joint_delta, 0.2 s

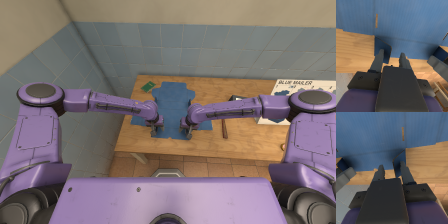R joints 97 41 56 119 -82 -62 99, 395 -101 58, 2 16 -99, -8 -98 -16, 45. L joints 97 31 57 111 -76 -61 91, 408 57 59, -1 -16 -99, -7 -98 16, 45. Torso joints 777. Base. Head 0 57. Camera 119 0 699, 54 0 -84, 0 -100 0

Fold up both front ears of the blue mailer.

R530527482493539459466500 L521521490490531451478500 T499 B500500500
